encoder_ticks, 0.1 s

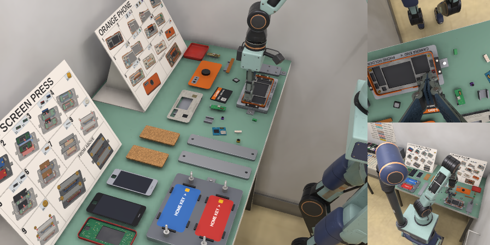R joints 35 32 22 124 -26 28 7, 411 -111 39, 0 -1 -100, -1 100 -1, 0. Torso joints 400. Base. Camera 233 1107 933, 24 -73 -64, -94 -33 2
2447,2416,2300,3454,1751,2369,2123,0,400,0,0,2048

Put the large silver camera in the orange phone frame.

2443,2420,2297,3453,1749,2367,2126,0,400,0,0,2048
